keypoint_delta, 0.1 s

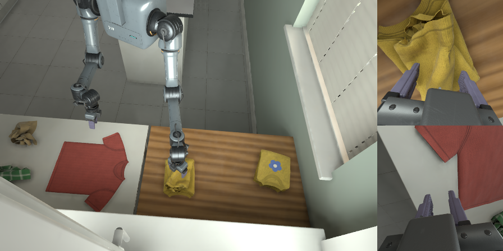R -489 1213 761, -17 97 -17, -3 -18 -98, 34. L 2 1254 506, 0 100 0, -77 0 64, 80. Base. Camera 2093, 4 84 53, 100 -5 0

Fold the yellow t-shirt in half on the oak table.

R500500500 L499484496501500495497501506
